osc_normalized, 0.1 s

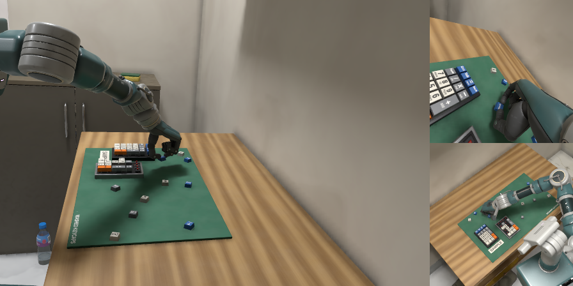R 573 29 32, -1 0 -100, 80 60 -1, 4, tips 18 33 106, 19 60 108, 6 43 67, -10 40 60, -21 40 54. Base. Camera 634 -1065 463, 8 95 -32, 99 -5 9

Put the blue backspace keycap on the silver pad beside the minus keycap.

[-0.037, -0.040, 0.014, -0.003, 0.001, -0.265, 0.99, 0.000, 0.000, 0.000, 0.000, 0.000, 0.000, -0.005, 0.006, -0.004, 0.001, 0.006, -0.003, 0.000, 0.008, -0.008, 0.000, 0.000, 0.000]
